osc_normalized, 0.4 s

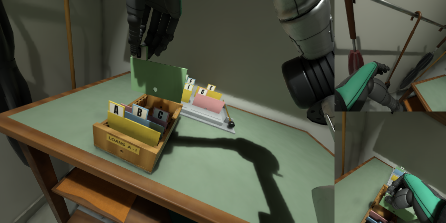R 558 -146 221, 23 5 -97, 72 -68 13, 0, tips 15 39 124, 21 54 126, 4 53 125, -12 50 122, -28 50 109. L 365 320 294, 51 -58 -63, -75 -67 1, 96, tips 15 12 123, 21 -106 124, 4 -106 125, -13 -107 122, -28 -104 102. Base. Head -33 9. Camera 284 -50 257, 68 -54 -50, -49 -84 24

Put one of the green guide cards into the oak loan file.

[0.064, 0.012, -0.237, 0.040, 0.071, 0.026, 1.00, 0.000, 0.000, 0.000, 0.000, 0.000, 0.000, 0.000, 0.000, 0.000, 0.000, 0.000, 0.000, 0.000, 0.000, 0.000, 0.000, 0.000, 0.000, 0.000, 0.000, 0.000, -1.00, 0.000, 0.000, 0.000, 0.000, 0.000, 0.000, 0.000, 0.000, 0.000, 0.000, 0.000, 0.000, 0.000, 0.000, 0.000, 0.000, 0.000, 0.000, 0.000, 0.000]
